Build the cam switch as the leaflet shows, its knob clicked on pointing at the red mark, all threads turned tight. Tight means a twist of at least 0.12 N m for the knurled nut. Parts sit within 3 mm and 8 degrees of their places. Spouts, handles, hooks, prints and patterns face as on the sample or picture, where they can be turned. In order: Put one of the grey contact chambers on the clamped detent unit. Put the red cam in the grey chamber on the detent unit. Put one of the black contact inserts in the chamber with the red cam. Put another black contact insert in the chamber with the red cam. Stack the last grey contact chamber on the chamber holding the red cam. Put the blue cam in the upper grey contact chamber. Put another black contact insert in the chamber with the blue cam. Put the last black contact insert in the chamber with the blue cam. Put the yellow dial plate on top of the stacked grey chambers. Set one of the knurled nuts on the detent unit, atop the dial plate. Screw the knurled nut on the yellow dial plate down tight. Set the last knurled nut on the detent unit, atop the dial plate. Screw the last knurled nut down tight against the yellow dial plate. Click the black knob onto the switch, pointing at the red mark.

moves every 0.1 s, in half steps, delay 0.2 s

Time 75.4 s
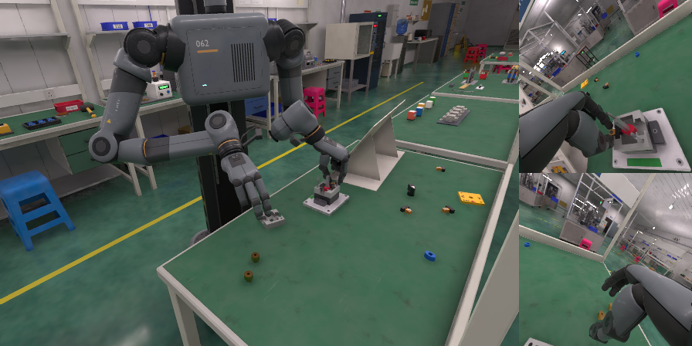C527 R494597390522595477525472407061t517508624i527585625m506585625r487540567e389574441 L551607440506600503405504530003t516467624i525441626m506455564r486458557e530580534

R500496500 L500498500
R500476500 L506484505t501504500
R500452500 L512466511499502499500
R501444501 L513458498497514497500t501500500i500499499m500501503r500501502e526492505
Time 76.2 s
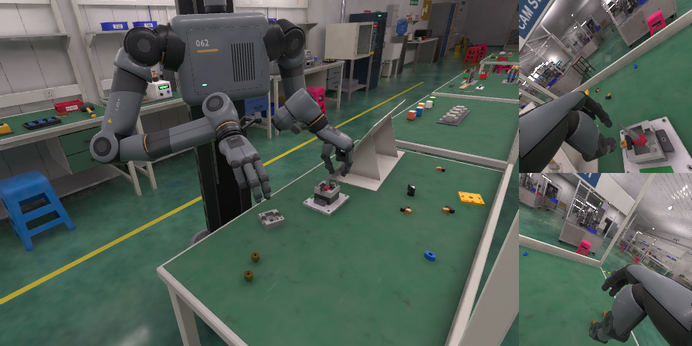C527 R494585390522595477525472407061t517508624i527585625m506585625r487540567e392574439 L554598438509600499410509542008t517471623i525437625m506455568r487459560e534579535

R500500500 L500476462490534493500m500501504r500500504
L502478460490534493500
L503480459489534495500m500500502
L502478460490534496500m500500501
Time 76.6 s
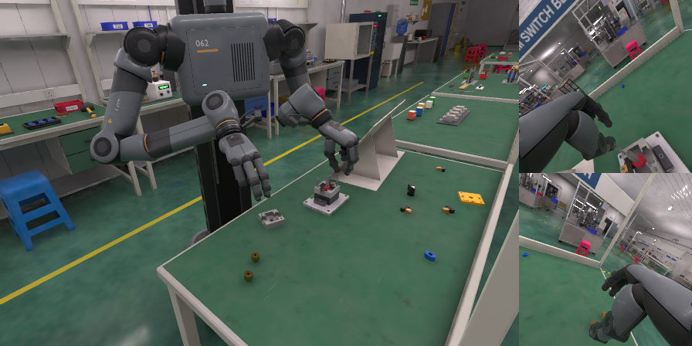C527 R494585390522595477525472407061t517508624i527585625m506585625r487540567e392574438 L554592429513599490425516564006t517470623i525438625m506456574r487460566e542577534

L502476463490534496500t500499500e541482500
L503480465489532498500e540482502
L503482467490528499500e533484500
L502486474493522499500
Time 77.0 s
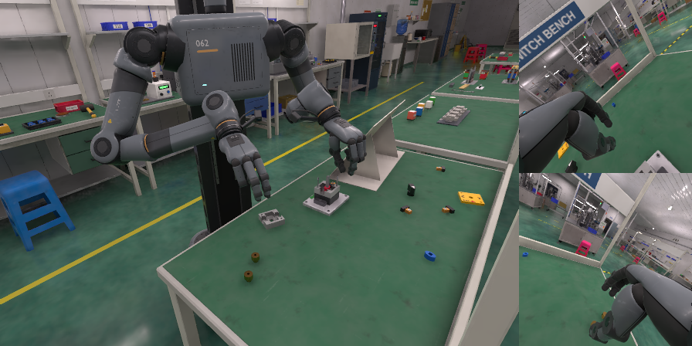C527 R494585390522595477525472407061t517508624i527585625m506585625r487540567e392574438 L554588420513597481441523578006t517470623i525438625m506456575r487460567e550574534

L501490482493516499500
L500496492
L501498499
L500498500500500500500
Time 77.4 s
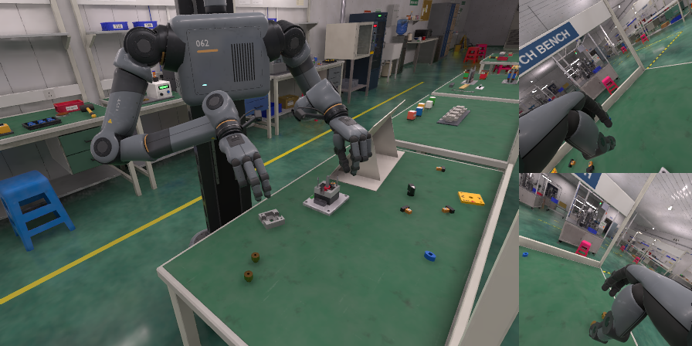C527 R494585390522595477525472407061t517508624i527585625m506585625r487540567e392574438 L555585414510596473457529585006t517469623i525438625m506456575r487460567e555571534

hold
L500500500 B501500501
B508500506
B522500517
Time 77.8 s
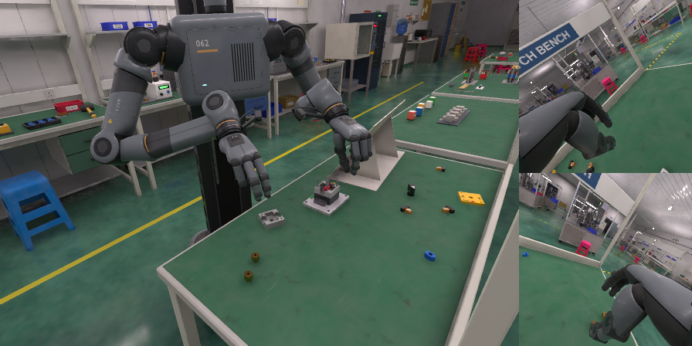C527 R494585390522595477525472407061t517508624i527585625m506585625r487540567e392574438 L555585414510596473457529585006t517469623i525438625m506456575r487460567e556571534

R501502496 B537501526
B548501528
R504504493 B552500530
B548500529
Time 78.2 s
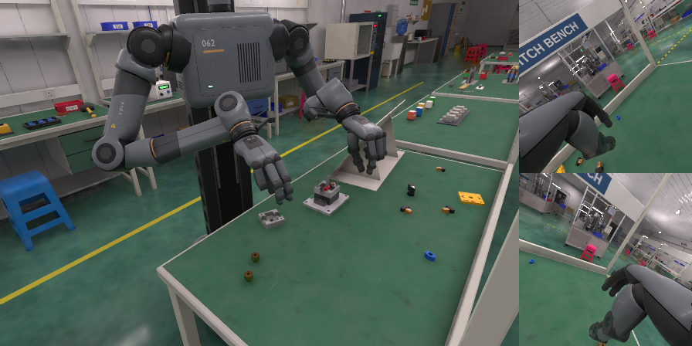C527 R508584383524595479533472410061t517508624i527585625m506585625r487540567e400574425 L566584411512596473450529582006t517469623i525438625m506456575r487460567e557571532

B537500525
B522499515
hold
R494496505
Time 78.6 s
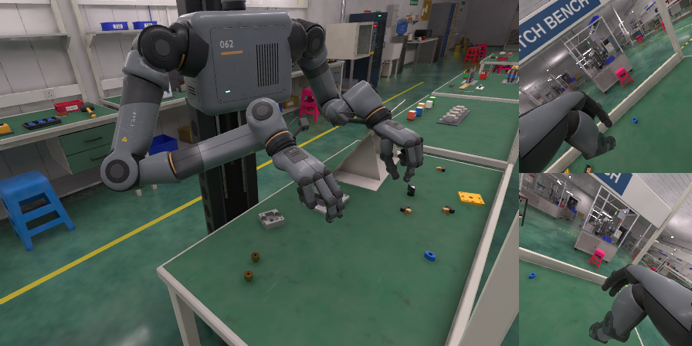C527 R528585369525595482541472413061t517508624i527585625m506585625r487540567e417574401 L583585403514596475443528577006t517469623i525438625m506456575r487460567e563571522

hold
hold
hold
hold
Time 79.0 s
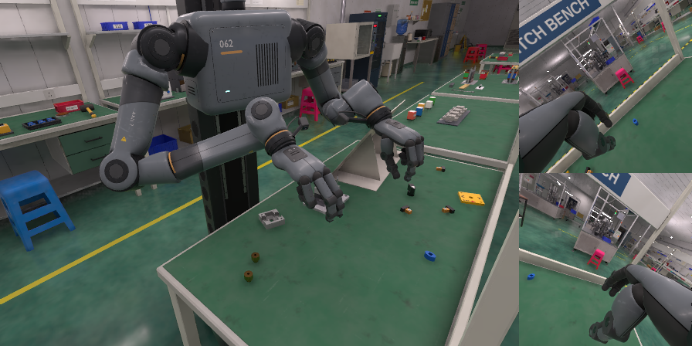C527 R526584369526595481540472413061t517508624i527585625m506585625r487540567e418574400 L582584403514596474443529577006t517469623i525438625m506456575r487460567e564571521

hold
hold
hold
hold
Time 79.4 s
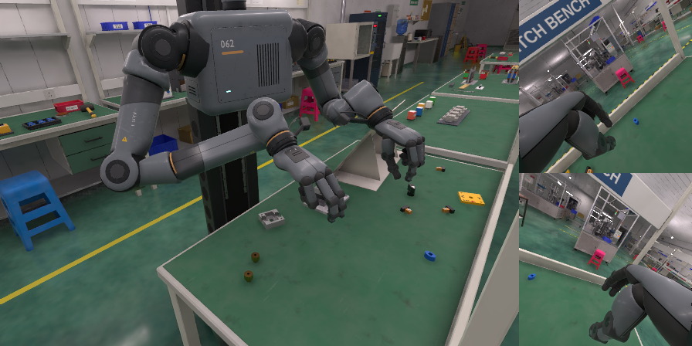C527 R527585369526595481541472413061t517508624i527585625m506585625r487540567e418574399 L583585403514596475443529577006t517469623i525438625m506456575r487460567e563571521

L523496508502508499500t500502500i500498500 B500500500
L551490514504516499500
L575488523509524498500
L591488531510530497500
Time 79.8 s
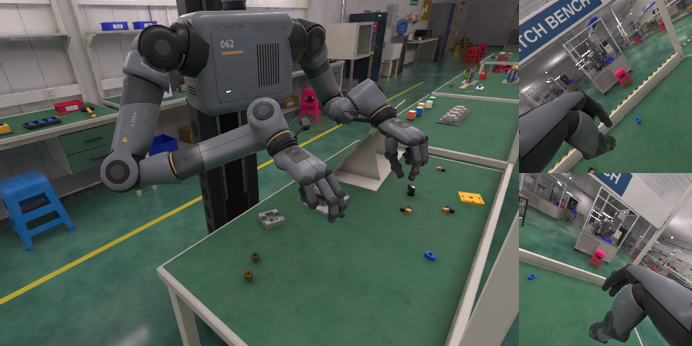C527 R527585369526595481541472413061t517508624i527585625m506585625r487540567e418574399 L586584404514596475446528579007t517470623i525437625m506456575r487460567e565570522

L591492547510532497500
L581500561513532498500
L568510574516532498500
L559518581518532497500
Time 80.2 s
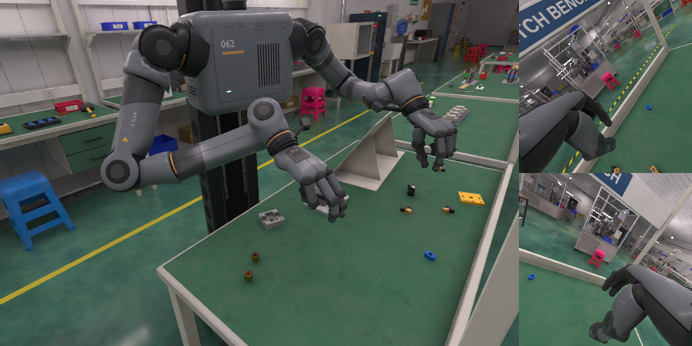C527 R527585369526595481541472413061t517508624i527585625m506585625r487540567e418574399 L605582413511597480466522591008t517471623i525436625m506456575r487460567e577554532

L557522585518532497500
L557522585516532495500
L556522583518532494500
L556524583518532494500
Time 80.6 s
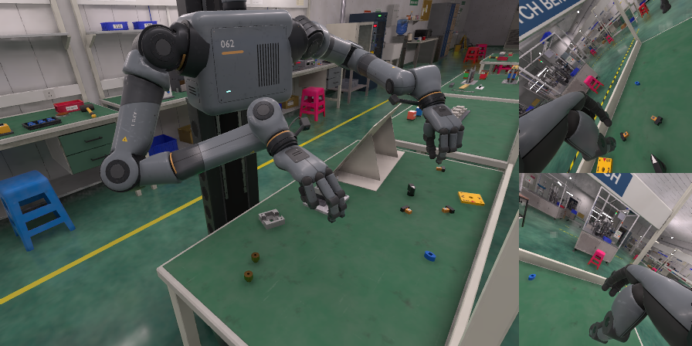C527 R527585369526595481541472413061t517508624i527585625m506585625r487540567e418574399 L619586431510599490490511599008t517471623i525436625m506456575r487460567e582530542

L557526582514534495500
L560528583510534497500
L564532577508534504500
L566538573504534509500
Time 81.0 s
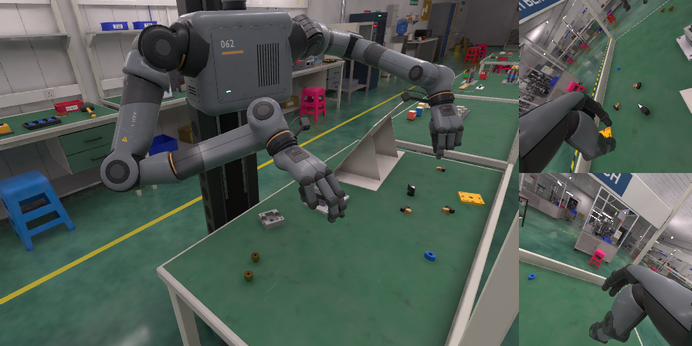C527 R527585369526595481541472413061t517508624i527585625m506585625r487540567e418574399 L632591449514599498515500599008t517471623i525436625m506456575r487460567e582522544

L569540571503534510500
L567540569501532512500
L563538563504530512500
L554538555504526509500
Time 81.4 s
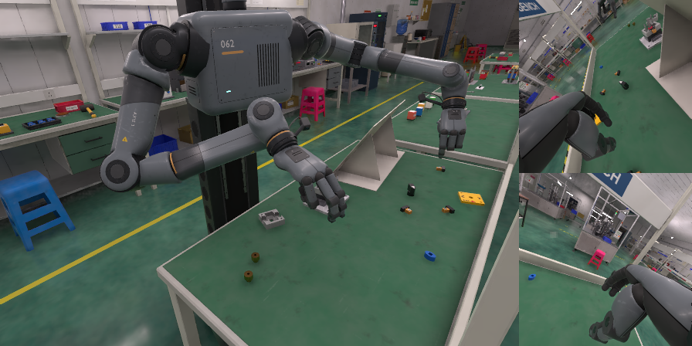C527 R527585369526595481541472413061t517508624i527585625m506585625r487540567e418574399 L646600466507600498540499592008t517471623i525436625m506456575r487460567e585529539

L536536538504518505500
L517534520502508503500
L507520510503502500500
hold
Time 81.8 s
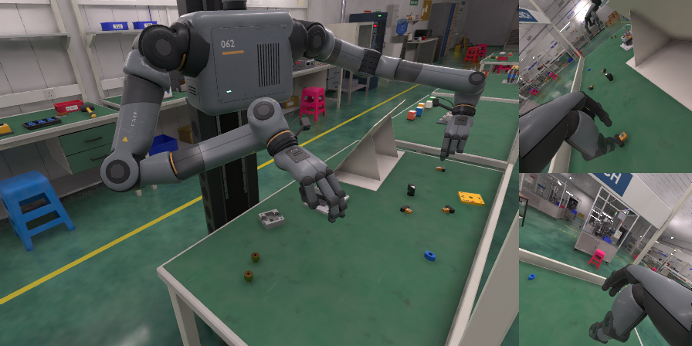C527 R527585369526595481541472413061t517508624i527585625m506585625r487540567e418574399 L656608475499600499555502584008t517471623i525436625m506456575r487460567e593536525

L498500501502500499500
L500500500
hold
L500500500
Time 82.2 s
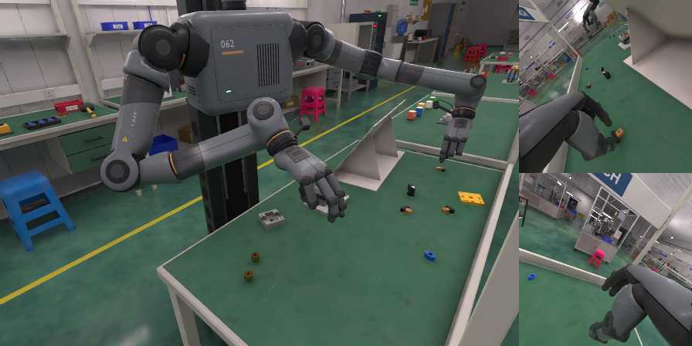C527 R527585369526595481541472413061t517508624i527585625m506585625r487540567e418574399 L656609476499600499555501583008t517471623i525436625m506456575r487460567e594537523

L498498501
L500488503500494500500
L500480503500486500500
L498488501500476500500
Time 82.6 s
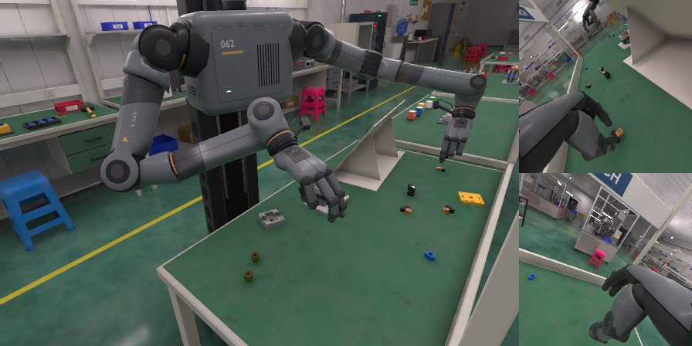C527 R527585369526595481541472413061t517508624i527585625m506585625r487540567e418574399 L656609476499600500554501584008t517471623i525436625m506456575r487460567e594537523

L497500502500466500500
L497506502500462500500e479488538
L496508501500462500500
L497508502500464500500
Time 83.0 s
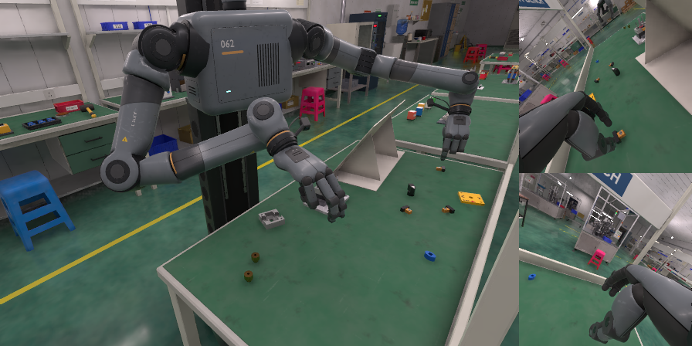C527 R527585369526595481541472413061t517508624i527585625m506585625r487540567e418574399 L656607477499600500536500593008t517471623i525436625m506456575r487460567e591535529

L497506502499468498500
L497504502499476498500
L498504501500484500500
L500502500500492500500
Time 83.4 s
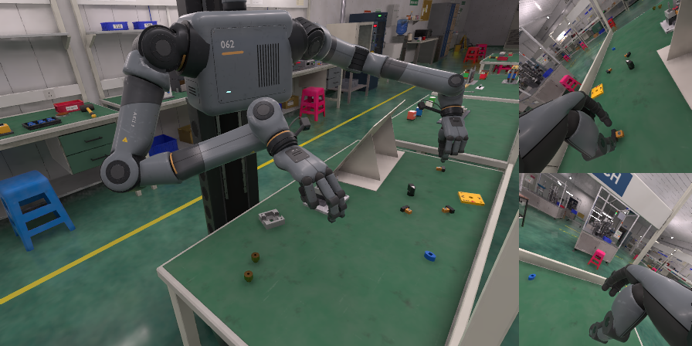C527 R527585369526595481541472413061t517508624i527585625m506585625r487540567e418574399 L655609477500600500513501599008t517471623i525436625m506456575r487460567e586533536

hold
hold
L492518496
L486534491500502500500
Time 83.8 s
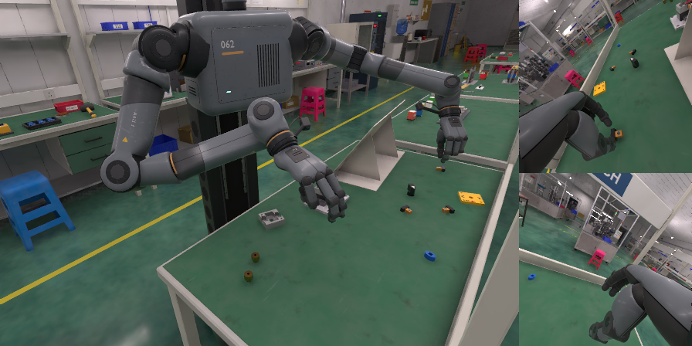C527 R527585369526595481541472413061t517508624i527585625m506585625r487540567e418574399 L655609477500600499506501600008t517471623i525436625m506456575r487460567e585532538

L490536493
L496530498
L499520498
L500512500
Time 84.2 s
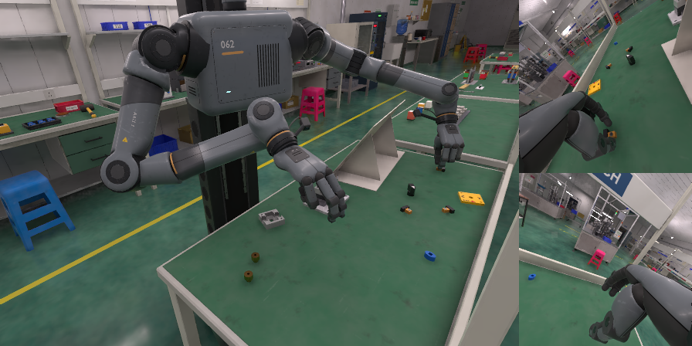C527 R527585369526595481541472413061t517508624i527585625m506585625r487540567e418574399 L653616476500600499506501600008t517471623i525436625m506456575r487460567e584535537

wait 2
Lt500498500i500502500
Lt500496500i500504500
hold
Lt500496500i500505500
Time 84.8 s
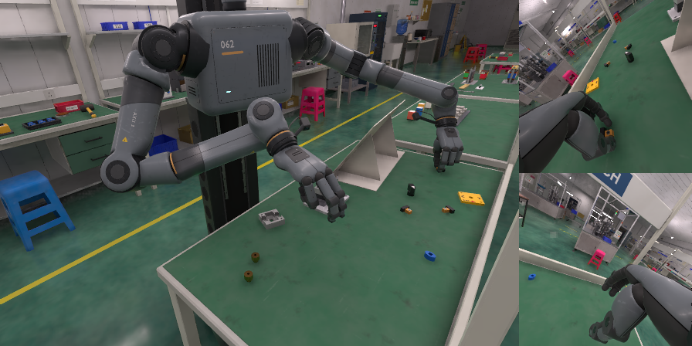C527 R527585369526595481541472413061t517508624i527585625m506585625r487540567e418574399 L653618476500600499507501600008t517471623i525436625m506456575r487460567e584537536

Lt500496500i500505500
Li500505500
Lt500496500i500505500
Lt500498499i500503499
